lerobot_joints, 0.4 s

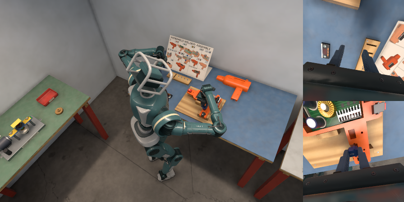R joints 75 28 -79 104 -102 98 43, 424 -78 97, -1 -1 -100, 51 -86 0, 23. L joints 124 96 -117 129 -88 97 156, 300 389 156, 0 0 -100, 85 53 0, 47. Torso joints 425. Base. Camera -186 -832 1471, 16 58 -80, 90 -41 -12
{"right_j1.pos": 75.1, "right_j2.pos": 28.1, "right_j3.pos": -78.5, "right_j4.pos": 104.2, "right_j5.pos": -101.5, "right_j6.pos": 97.7, "right_j7.pos": 43.2, "right_grip.pos": 21, "left_j1.pos": 124.1, "left_j2.pos": 96.4, "left_j3.pos": -116.8, "left_j4.pos": 129.4, "left_j5.pos": -88.2, "left_j6.pos": 97.5, "left_j7.pos": 155.8, "left_grip.pos": 43, "t1.pos": 424.8, "forward.pos": 0.0, "left.pos": 0.0, "turn_left.pos": 0.0}

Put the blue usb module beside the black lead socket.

{"right_j1.pos": 74.6, "right_j2.pos": 28.3, "right_j3.pos": -78.8, "right_j4.pos": 104.3, "right_j5.pos": -102.2, "right_j6.pos": 97.1, "right_j7.pos": 42.8, "right_grip.pos": 0, "left_j1.pos": 124.0, "left_j2.pos": 96.4, "left_j3.pos": -116.8, "left_j4.pos": 129.4, "left_j5.pos": -88.2, "left_j6.pos": 97.5, "left_j7.pos": 155.8, "left_grip.pos": 43, "t1.pos": 424.8, "forward.pos": -0.1, "left.pos": 0.0, "turn_left.pos": 0.0}
